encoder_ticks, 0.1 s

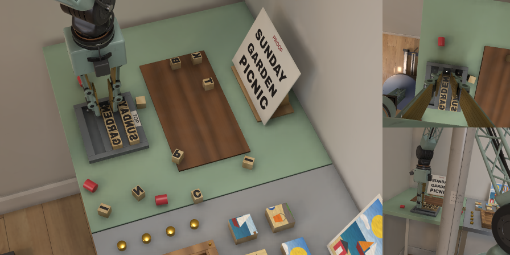R joints -43 34 115 0 32 -46, 527 466 44, 0 0 -100, 100 -1 0, 29. Torso joints 16. Camera 397 -495 1274, 20 55 -81, 94 -33 1
1557,2431,3354,2047,2408,1526,29,16

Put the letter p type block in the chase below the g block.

1557,2419,3352,2046,2422,1526,38,16
